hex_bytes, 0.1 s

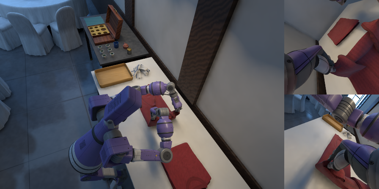R 137 1251 863, 0 100 0, -38 0 92, 2, tips 13 34 125, 22 51 126, 1 51 126, -12 49 122. L 341 1253 947, 22 97 9, -38 0 92, 0, tips 16 -39 125, 21 -52 126, 7 -52 126, -13 -47 122. Base. Camera 1416, 3 75 66, 100 -4 0

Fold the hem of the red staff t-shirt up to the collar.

800800800800800800FFF800800800800800800800800800800800800800800800800800800FFF80080080080080080080080080080080080080081C800
